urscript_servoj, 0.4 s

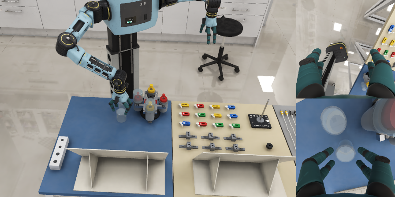R joints 78 55 -109 102 76 -63 10, 435 -252 82, 0 0 -100, 75 66 0, 56, tips 18 -36 131, 19 36 131, -19 36 131, -19 -36 131. L joints 126 108 -113 134 -90 105 13, 302 390 305, 0 0 -100, 96 -26 0, 112, tips 19 66 131, 19 -66 131, -19 -66 131, -19 66 131. Torso joints 802. Base. Camera 1500 -667 1226, -64 35 -68, 46 89 2
servoj([1.3622, 0.9601, -1.9035, 1.7755, 1.3302, -1.1078, 0.1717]) # right
rq_move(127) # right
set_thumb([0.018, -0.036, 0.131]) # right
set_index([0.019, 0.036, 0.131]) # right
set_middle([-0.019, 0.036, 0.131]) # right
set_ring([-0.019, -0.036, 0.131]) # right
servoj([2.1961, 1.8784, -1.9796, 2.3398, -1.5655, 1.8338, 0.2325]) # left
rq_move(0) # left
set_thumb([0.019, 0.066, 0.131]) # left
set_index([0.019, -0.066, 0.131]) # left
set_middle([-0.019, -0.066, 0.131]) # left
set_ring([-0.019, 0.066, 0.131]) # left
set_torso([0.802])
set_base([0.000, 0.000, 0.0000])

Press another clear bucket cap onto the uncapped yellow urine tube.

servoj([1.2964, 0.9184, -1.9143, 1.7026, 1.2971, -1.0434, 0.1672]) # right
set_index([0.019, 0.037, 0.131]) # right
set_middle([-0.019, 0.035, 0.131]) # right
set_ring([-0.019, -0.036, 0.132]) # right
set_base([0.000, 0.000, -0.0001])
